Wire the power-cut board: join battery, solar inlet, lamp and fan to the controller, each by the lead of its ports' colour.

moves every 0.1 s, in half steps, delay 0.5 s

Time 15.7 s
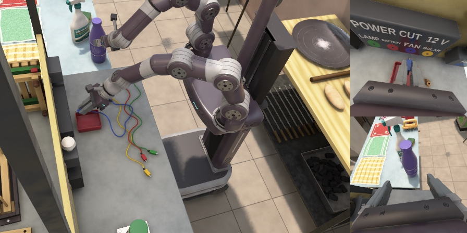C556 R463784533466571562588500548094e530696518 L445807451433570477468500595013e538723455

L487498494
L487496494499500502500
L487496494498500504500
L489496495
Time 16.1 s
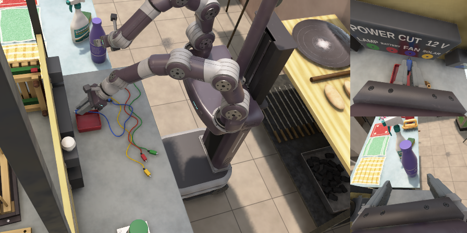C556 R463784533466571562588500548094e530696518 L442807450433571477468500595013e536723455

hold
hold
L480496491500500504500
L468496488499500506500
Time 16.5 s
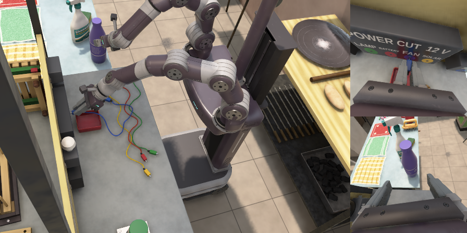C556 R463784533466571562588500548094e530696518 L439807449433570477468500595013e534724454

L470496489
hold
L474496491
hold
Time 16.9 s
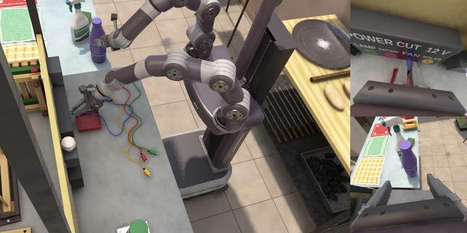C556 R464784534466571562588500548094e530696518 L439807449433570477468501595013e533725454

hold
hold
hold
L491496496498500504500
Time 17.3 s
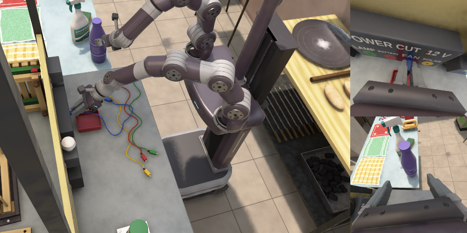C556 R464783534466571562588501548094e530696518 L437807449433570477468500595013e532726454

L504496500499500502500
L508498501
hold
L506498501500500500500
hold
